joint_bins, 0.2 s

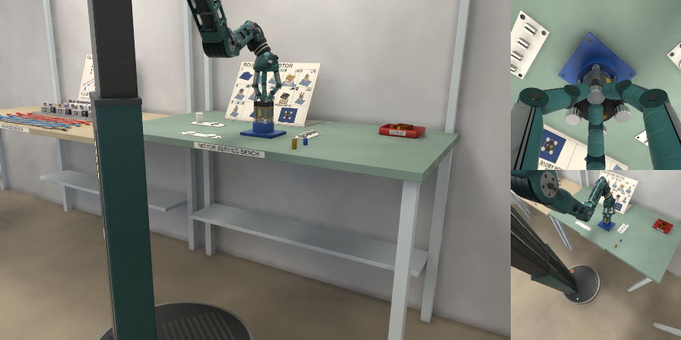R joints -47 32 75 -42 -105 -99, 452 296 1002, 0 0 -100, -70 71 0, 17, tips 0 -17 151, 15 8 151, -15 9 151. Torso joints 826. Base. Camera -227 -1204 1166, 38 89 -26, 92 -39 0

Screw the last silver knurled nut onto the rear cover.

132 111 156 152 172 51 29 128 128 128 128 128 128 128 128 128 128 128 128 128
